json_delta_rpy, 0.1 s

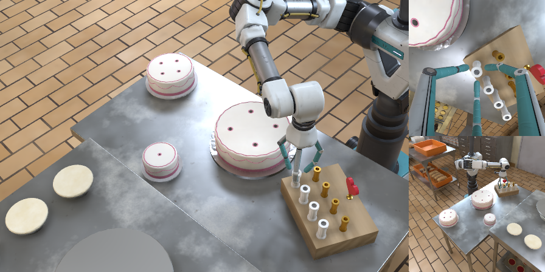R 551 77 130, 0 0 -100, -13 99 0, 41, tips 0 -27 200, 23 14 200, -23 14 200. Base. Camera 1246 674 1292, -37 -56 -74, -80 60 -6

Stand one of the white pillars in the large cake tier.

{"arm": {"position": {"x": -0.3, "y": 0.0, "z": -5.2}, "grip": 0.14, "thumb": {"thumb_x": 0.0, "thumb_y": 4.9, "thumb_z": 0.0}, "index": {"index_x": -4.2, "index_y": -2.2, "index_z": 0.0}, "middle": {"middle_x": 4.2, "middle_y": -2.2, "middle_z": 0.0}}}
